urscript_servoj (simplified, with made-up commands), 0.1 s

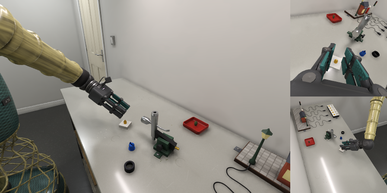R joints 132 40 43 129 -127 -82 -56, 723 -258 932, 68 -45 -58, -55 -83 -1, 30. Torso joints 503. Camera 655 -761 1225, 30 86 -42, 95 -32 1
servoj([2.3021, 0.6947, 0.7432, 2.2451, -2.2079, -1.4355, -0.9784])
rq_move(188)
set_torso([0.503])

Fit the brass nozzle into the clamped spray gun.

servoj([2.2955, 0.6889, 0.7422, 2.2652, -2.2072, -1.4494, -0.9542])
